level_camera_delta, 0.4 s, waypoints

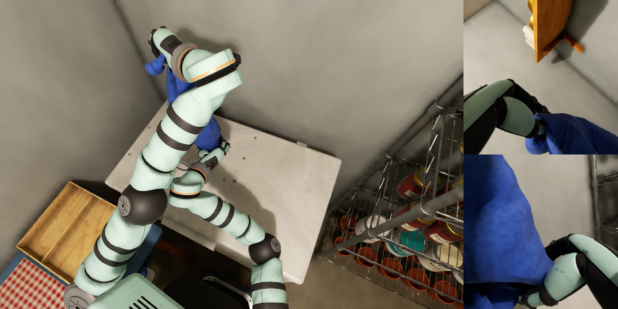R -118 638 388, -25 47 85, 96 0 28, 51, tips 13 7 105, 18 70 105, 4 71 105. L -178 344 437, -48 74 46, 53 67 -52, 0, tips 11 -30 105, 18 -41 105, 4 -42 106. Base. Camera 966, -7 88 48, 100 8 0

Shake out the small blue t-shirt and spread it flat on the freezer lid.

R500500500500500500486t500506500i500492500m500492500 L500500500500500500501t504475490i498515493m500508495 B500500500
